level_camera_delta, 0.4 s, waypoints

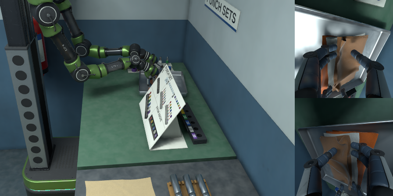R 109 934 1674, 43 90 1, -90 43 -1, 34, tips 0 -26 146, 12 25 147, -12 25 147. L 107 935 1852, 42 91 4, 90 -42 9, 34, tips 0 26 146, 12 -25 146, -12 -25 147. Base. Camera 1798, 2 52 85, 100 -4 0

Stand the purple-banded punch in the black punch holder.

R397423476499495528501t500500500i500500500m500500500 L495424500498491518501t500500500i500499500m500499500 B500500500
